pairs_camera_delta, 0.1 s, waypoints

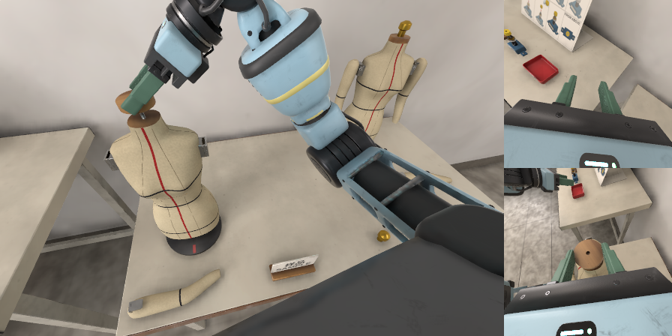R -176 -111 310, -76 54 37, -19 -73 66, 49. L -546 38 290, -59 -6 80, 71 -51 49, 42. Base. Head -22 48. Camera 602, 0 -67 -74

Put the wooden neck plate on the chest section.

R: position x=+0 y=+3 z=+3 rotation rx=-0.1 ry=-0.5 rz=+0.6 grip=-10 | L: position x=+0 y=+0 z=+0 rotation rx=+0.6 ry=+0.5 rz=-0.5 | base forward=+0 left=+0 turn_left=+0.0 | head pan=+0.1 tilt=+0.0
